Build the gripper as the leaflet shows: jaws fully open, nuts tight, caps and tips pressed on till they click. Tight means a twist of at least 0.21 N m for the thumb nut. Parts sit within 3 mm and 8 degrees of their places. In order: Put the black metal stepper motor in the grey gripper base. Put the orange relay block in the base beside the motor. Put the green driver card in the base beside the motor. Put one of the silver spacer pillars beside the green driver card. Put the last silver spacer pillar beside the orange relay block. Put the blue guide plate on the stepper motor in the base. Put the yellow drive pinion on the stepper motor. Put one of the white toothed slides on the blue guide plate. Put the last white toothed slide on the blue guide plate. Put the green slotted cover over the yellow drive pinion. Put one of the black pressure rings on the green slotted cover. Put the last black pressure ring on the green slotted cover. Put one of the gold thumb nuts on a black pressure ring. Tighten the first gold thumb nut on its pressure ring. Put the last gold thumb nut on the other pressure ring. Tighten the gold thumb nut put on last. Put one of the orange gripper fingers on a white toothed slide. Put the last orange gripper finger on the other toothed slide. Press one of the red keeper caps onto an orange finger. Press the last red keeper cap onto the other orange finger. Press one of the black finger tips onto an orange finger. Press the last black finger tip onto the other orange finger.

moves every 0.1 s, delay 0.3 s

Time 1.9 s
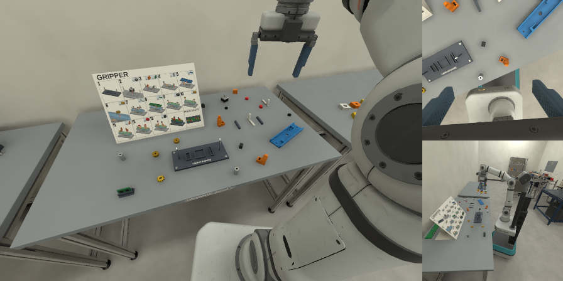C547 R545545355499600500600501492110e542515267

hold
B502500505
B507500518
B513500537
R499500501 B519501557
R499500500 B524502575
B526502587
R499500500 B527502594
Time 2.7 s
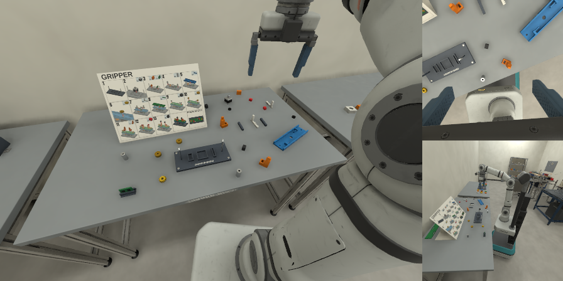C547 R545545355499600500600501492110e542515267

B526504594
R498500501 B523504584
B516503567
R502499498 B509505545
hold
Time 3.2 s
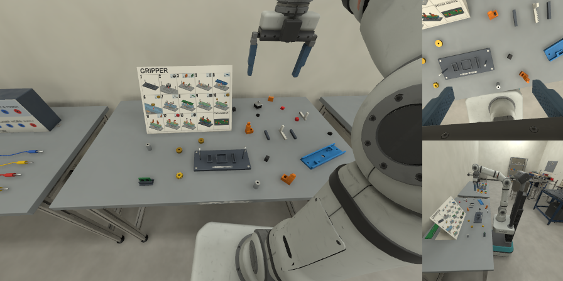C547 R544545355499600500600501492110e543515266

R502500499
hold
hold
hold
R507507511501498500500 B500500500
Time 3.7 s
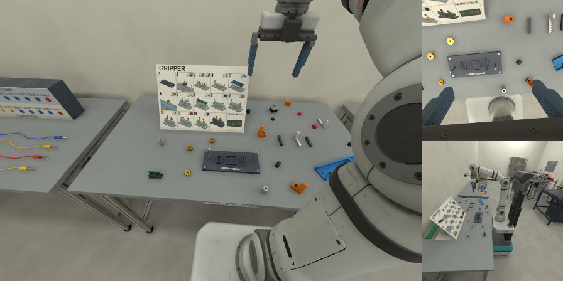C547 R545545355499600500600501492110e542515267

R514515523503496500460
R520523535504493500460
R523525538506491500460
R525527542508489500460
R526528543509488500460
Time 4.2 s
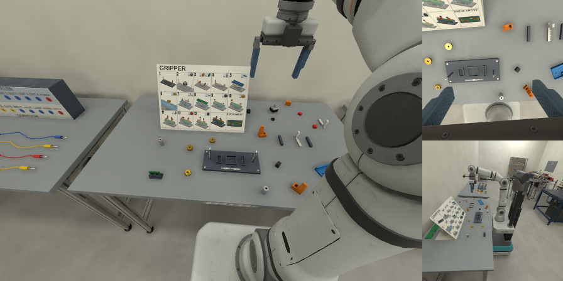C547 R550551364499600504600501497107e543515272

R526528543509488500500
R525528544509487501500
R525528544510487501500
R525528544510487502500
R524528543509486503500
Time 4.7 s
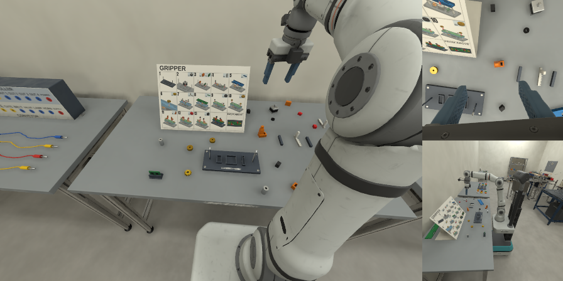C547 R563566386496598517598501519062e547518286

R525528544509486503500
R525528543509487503500
R524527543509488503500
R523526542508489503500
R521525539507490503500
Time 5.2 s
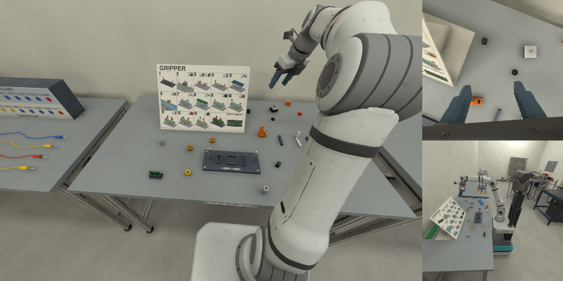C547 R578582411484593532590501544058e555524303

R519522533506492503500
R515518527504494503500
R509509515503496501500
R503503505
R500498500501500500500
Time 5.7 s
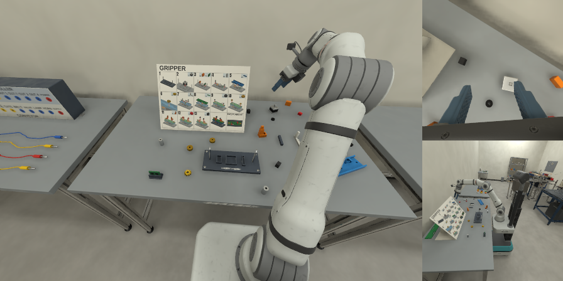C547 R588593428474589537582500557058e566537321

hold
hold
R502511501496504497500
R504522503492507495500
R504529505488511493500
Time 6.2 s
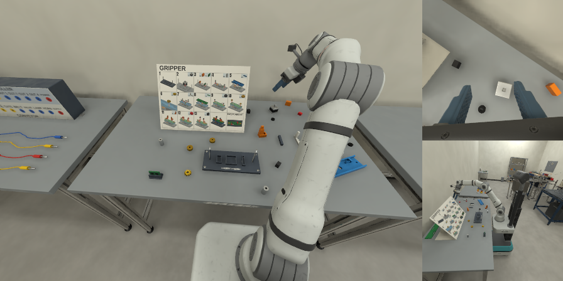C547 R589594429473589538582500558058e567538322

R506529503484514491500
R505527502482516490500
R505527502482516491500
R504524502485513494500
R503520502488510496500
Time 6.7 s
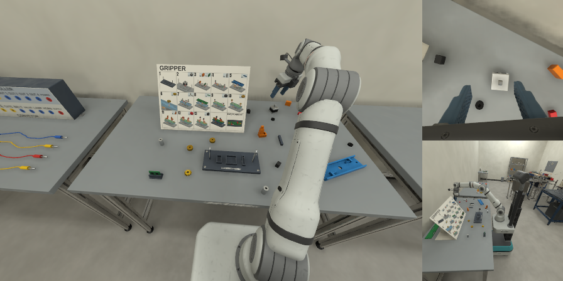C547 R591607431491598519592500540058e565546332

R502512500492506497500
hold
R500499499
hold
hold
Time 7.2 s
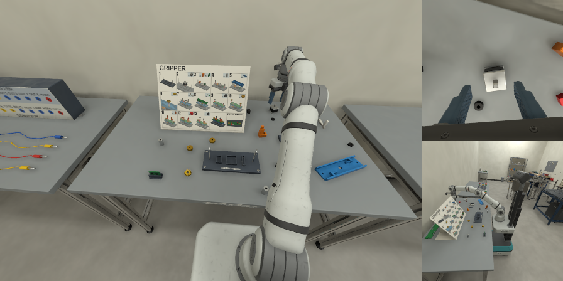C547 R592616431500600501597500525058e565558342

hold
R502505500500498501500
R503510501501495501500
R503516501
R501518500
R500521500
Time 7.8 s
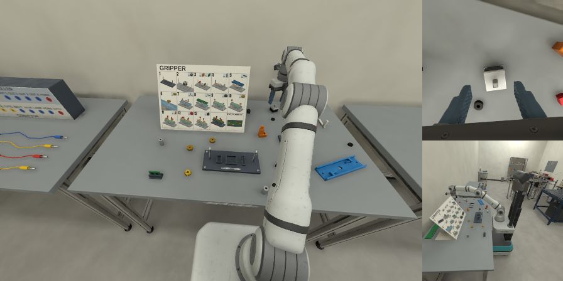C547 R593617431499600501596500527058e565558342

R500520500
R500515500
R500508500
R500503500
hold
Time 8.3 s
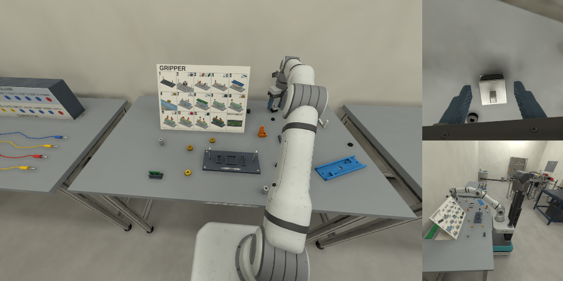C547 R593628431499600501596500529058e566559342

hold
R500499500500500500465
hold
hold
hold
hold
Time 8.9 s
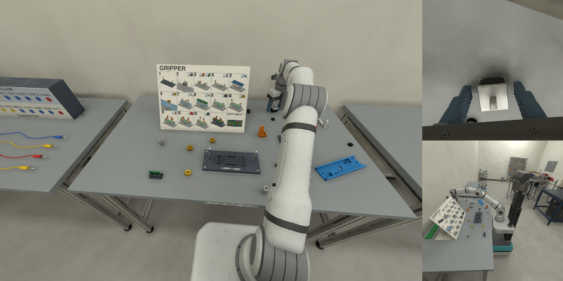C547 R593629432499600502596500529056e566559343

R500500499
R500498499
R500489499
R500477499
R497464496500498500500
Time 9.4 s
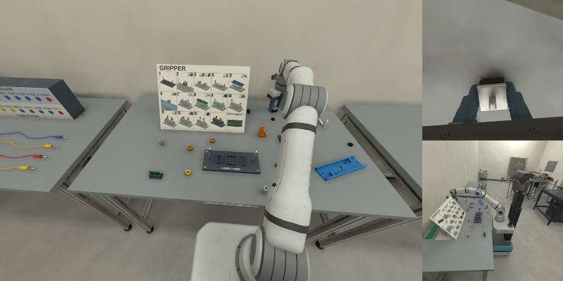C547 R593629431499600501596500529035e566559343

R492459489500496500500
R482464477500492500500
R474474466499488500500
R468486460499486500500
R466495457500485500500
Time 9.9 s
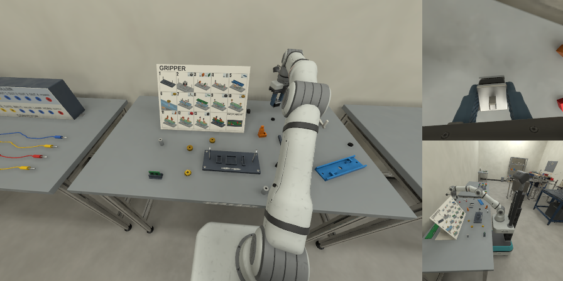C547 R591614428499600502594500533035e563550336

R466498456500484500500
R466498456499483500500
R466500456499482500500
R466500456499482500500
R465499456500482500500
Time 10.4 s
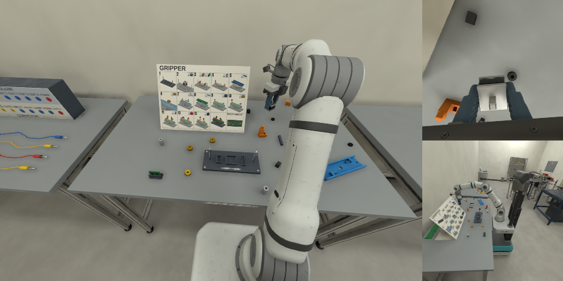C547 R574609407499600502582500558035e553530315

R466499456500482500500
R466499456499482500500
R466499456499483500500
R466500457499483500500
R466499457500483501500
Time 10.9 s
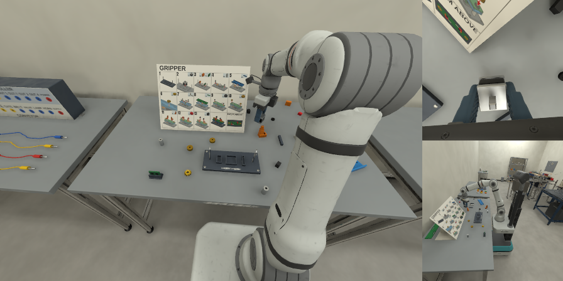C547 R555610383500600502558499581035e545520293

R465499457500483501500
R465500456500484500500
R467504458499485500500
R470509462499486500500
R477517472499489501500
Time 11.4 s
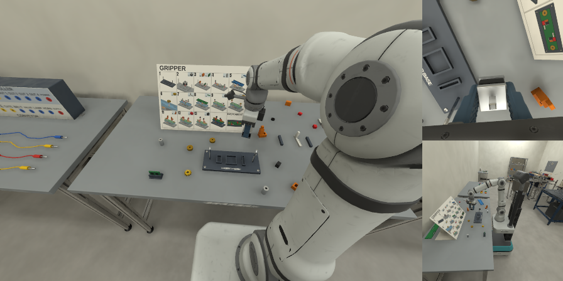C547 R536610360500600502530499595035e541515271

R484523481500491501500
R492523491
R496519497500498500500
R499511500
hold
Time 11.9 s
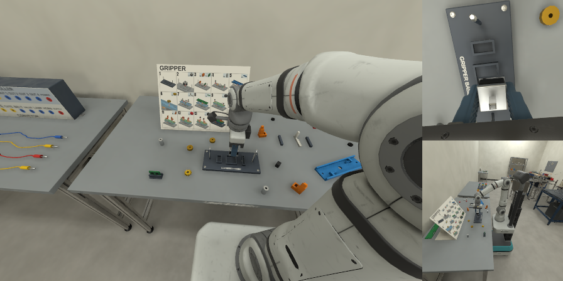C547 R524619344499600501509499600035e542515264

hold
R500499500
hold
R500500499
R500502498499500501500
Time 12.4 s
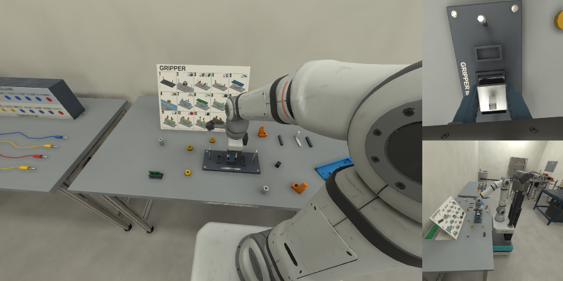C547 R523623344499600501508499600035e541515266

R500502498
R500502499
R500502500
R500503500
R500503500
R500503500
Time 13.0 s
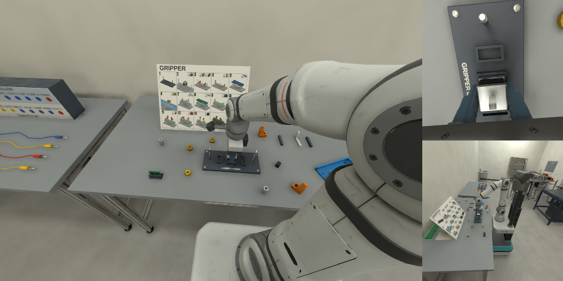C547 R523624343498600500508500600035e541515267

R500503500
R500503500
hold
hold
R500501500500500500510
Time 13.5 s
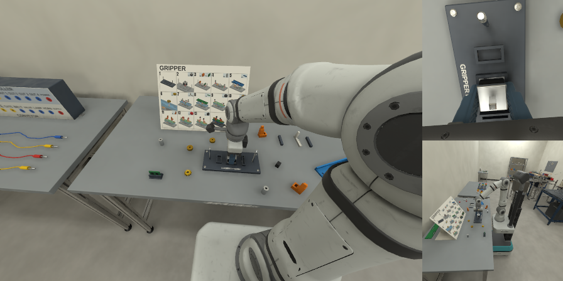C547 R523626343498600500508500600035e541515268

R500501500500500500509
R500501500
hold
R500493500
R500481500
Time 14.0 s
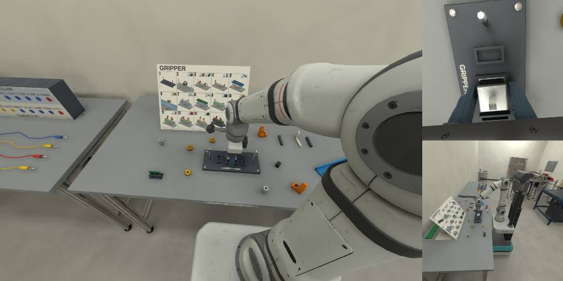C547 R523626343498600500509500600044e541515268

R503469502500502500507
R507461507500505500500
R515464517500509501500
R525475528500513502500
R532489536500517503500
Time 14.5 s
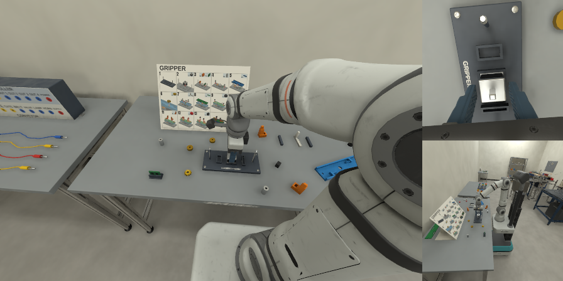C547 R525615345498600501512500599051e542515263

R535499540500519503500
R535503540501520503500
R535505541502521503500
R536505541502522503500
R536506541502522502500
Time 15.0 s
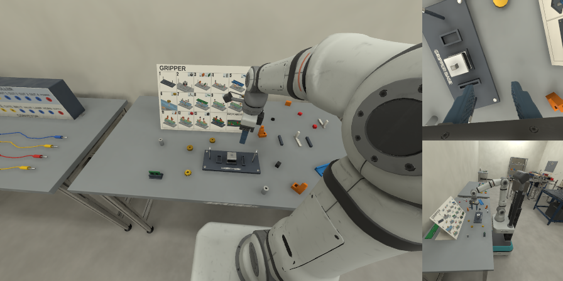C547 R539608361494600502538501593051e542516275

R536506541503523502500
R535505541504523502500
R536505541504523502500
R536505542504524502500
R536505542504524502500
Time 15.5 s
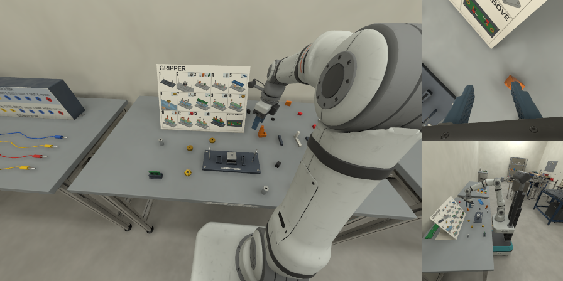C547 R558611382490599508571501570051e548520294

R536505541504524502500
R536505541504523501500
R537505541504523501500
R537505542505523500500
R536505543505523500500
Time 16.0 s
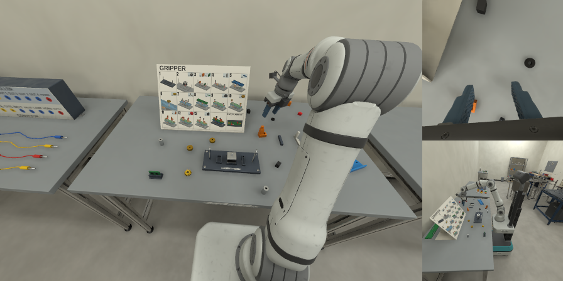C547 R578613404492598518594501533051e557528310

R534504543504522500500
R534504544504522500500
R532503544504521499500
R531503543504519498500
R530503537504517498500
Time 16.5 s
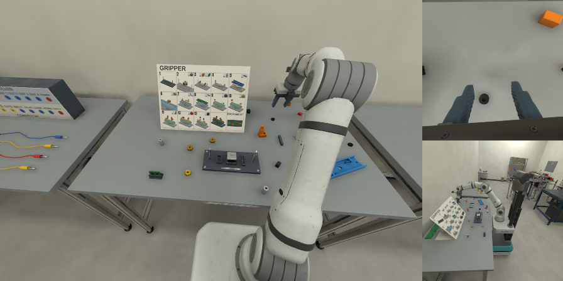C547 R597615426500597526600502493051e565542327

R529504529503514499500
R527504521503511499500
R523504515502509499500
R515502509502506499500
R507501504
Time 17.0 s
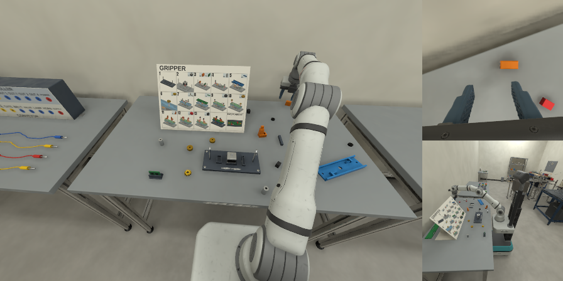C547 R614617445511595529593501462051e573562342

hold
R500499499500500500500
hold
R500500500
hold
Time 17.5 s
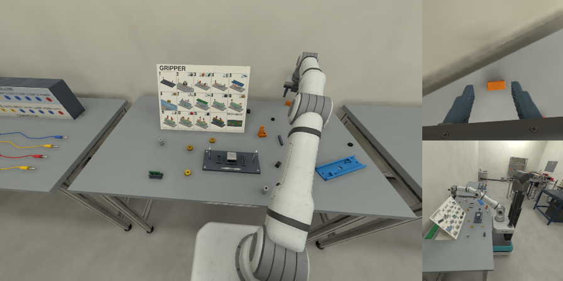C547 R619618448514594530590501456051e575567345

R501503500500499500500
R504508500500498500500
R505512500
R503514500500499500500
R500513499
R500513499
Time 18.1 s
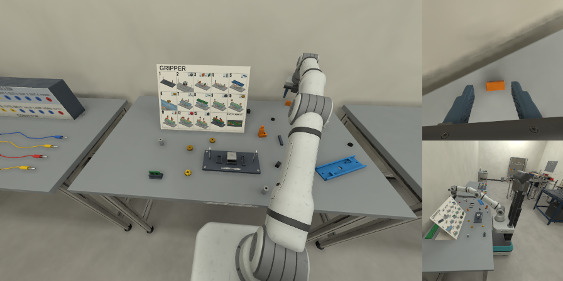C547 R621621448513594530591501458051e576568345

R500510500
R500508500
R500505500
hold
hold
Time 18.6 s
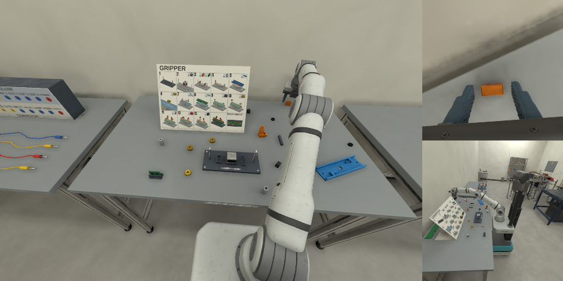C547 R621627448513594531591501458051e576568345

R499499500500500500466
hold
hold
hold
hold
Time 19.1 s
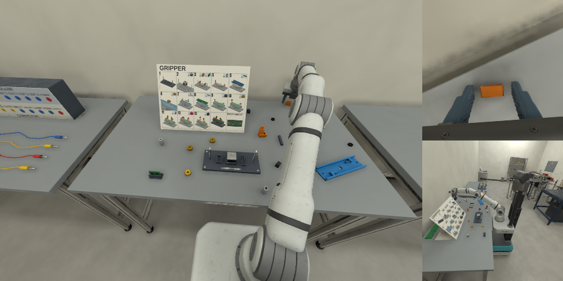C547 R621628448513594531591501458046e576568345

hold
R500499499
R498490495
R494480490
R485471486500503500500
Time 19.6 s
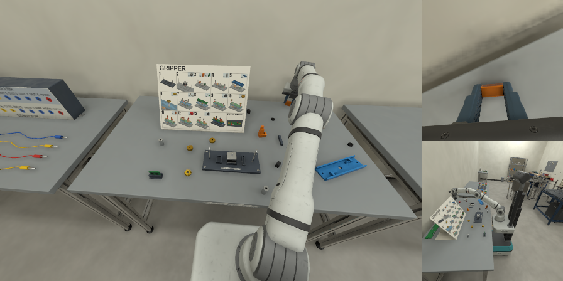C547 R621628448513594531591501458029e576568345

R476470482500506500500
R467478476499509500500
R461487469499511500500
R461493464500511500500
R463494460500511500500
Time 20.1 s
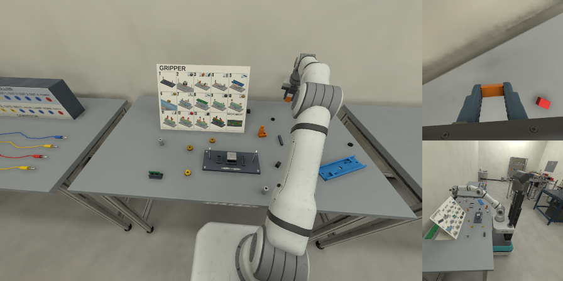C547 R611616440515594529587501451029e568552336

R463495458499512500500
R462495460499513500500
R461495461499513501500
R461495461499514501500
R460495461500514500500
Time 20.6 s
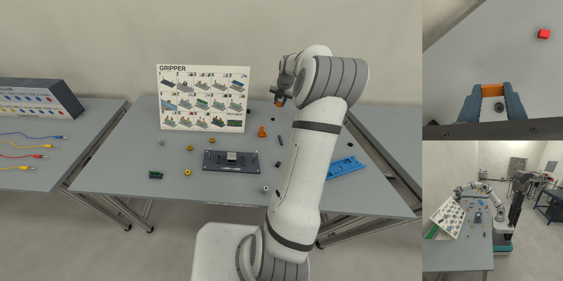C547 R590613419522594525574501433029e555532318

R460494461500514500500
R460494461499514501500
R460495462499514501500
R459495462499514500500
R459494461499514500500
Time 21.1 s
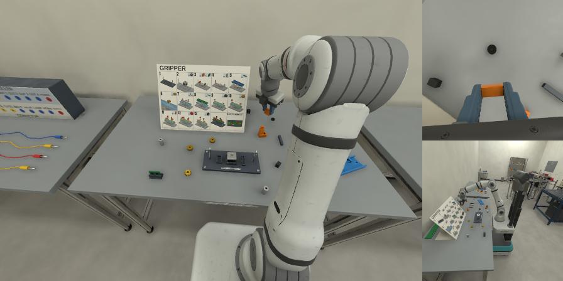C547 R569610398527594519555501416029e545522301

R460494462499514501500
R460495462500514501500
R459495461500514501500
R459494461499513501500
R459494462499513501500
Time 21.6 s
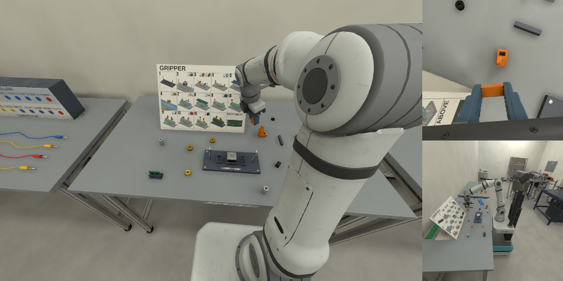C547 R547608378531595511532501405029e539518286

R459495462499513501500
R458496462499512501500
R459498462499512500500
R462508466499511501500
R468521471499510501500
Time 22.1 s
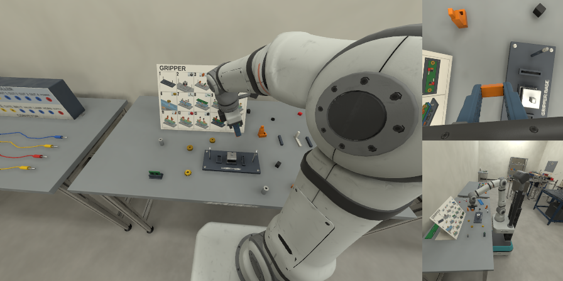C547 R525605357532595503508501400029e538516275

R479530481499508501500
R488533491499506501500
R495528497
R498522500
R499512500
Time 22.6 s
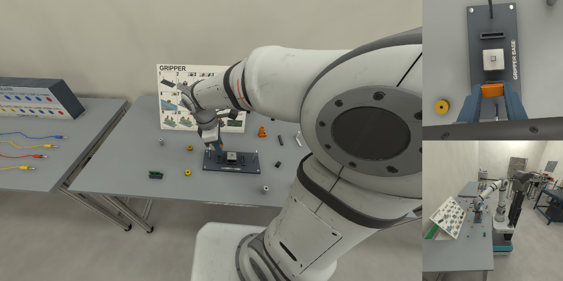C547 R512616344532595497492500400029e534516276

hold
hold
hold
R502501500
R503502499
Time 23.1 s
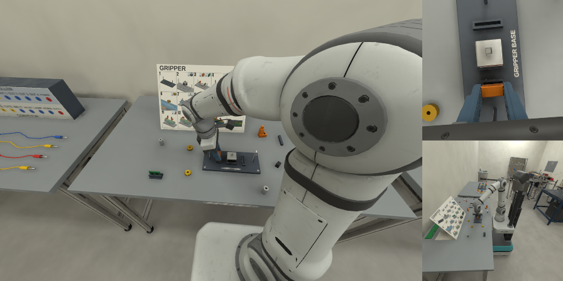C547 R511622344531595497491500400029e533517279

R502502499
R500502500
R500503500
R500504500
R500503500
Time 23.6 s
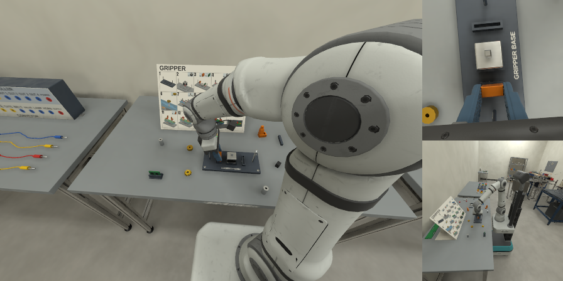C547 R512623344531595497491500400029e533517279

R500504500
R500504500
R500504500
hold
hold
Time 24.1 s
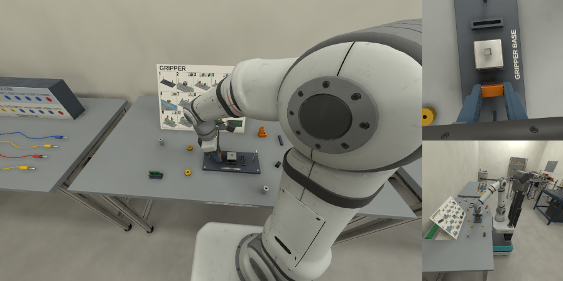C547 R512625344531595497491500400029e532517280

R500501500500500500510
R500501500500500500509
hold
hold
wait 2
R500494500
